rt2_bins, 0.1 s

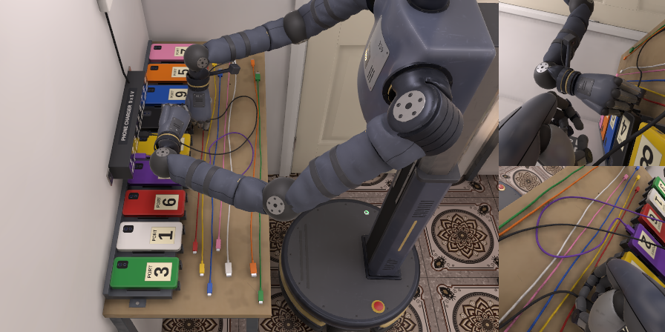R 528 -153 23, 6 -33 -94, -5 94 -34, 0, tips 19 40 107, 19 53 108, 7 44 69, -10 41 61, -22 40 55. L 607 -71 122, 41 -67 -62, 47 73 -49, 1, tips 17 -35 107, 18 -59 108, 6 -43 74, -10 -40 66, -21 -39 59. Base. Camera 368 805 1144, 2 -58 -82, -100 -3 0

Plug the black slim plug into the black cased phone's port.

0 128 128 128 128 128 128 255 128 128 128 128 128 128 128 128 127 128 128 128 128 128 128 128 128 128 128 128 128 253 128 128 128 128 128 128 128 128 128 128 128 128 128 128 128 128 128 128
